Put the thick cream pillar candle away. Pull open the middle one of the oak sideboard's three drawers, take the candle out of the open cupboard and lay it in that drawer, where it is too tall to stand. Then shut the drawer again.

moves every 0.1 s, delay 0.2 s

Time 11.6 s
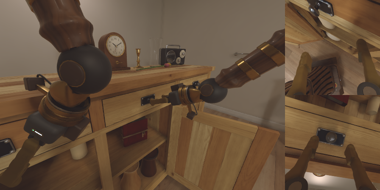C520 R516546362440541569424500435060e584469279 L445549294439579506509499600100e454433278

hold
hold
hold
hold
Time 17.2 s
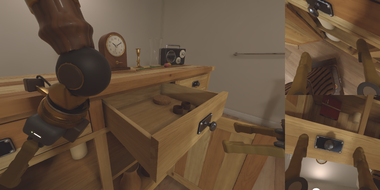C520 R560552311440540569424500435100e628468243 L445549294439579507510499599100e454433278

R500500498 L500501499
R500504498e494506511 L500504499e498513507
R500509498e494511511 L500509499e498518507
R499515498e494518511 L500515498e497524506
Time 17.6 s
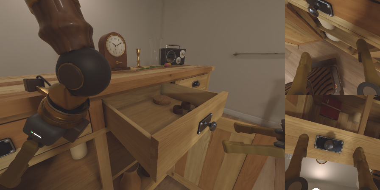C520 R560552311440540569424500435100e628468243 L445549294439579507510499599100e454433278

R499520498e494523511 L500521498e497530506
R499526498e493528512 L500527498e498535507
R500529498e493531513 L500530499e499538508
R500529499e494530512 L500529499e499537508
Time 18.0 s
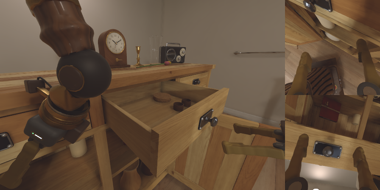C520 R560552311440540569424500435100e628467243 L445549294439579507510499599100e455433279

R500526499e494528511 L500527498e498535507
R500524499e494527510 L500525498e498534506
R500523498e495527509 L500524498e497533505
R500524498e495528509 L500525499e497534505
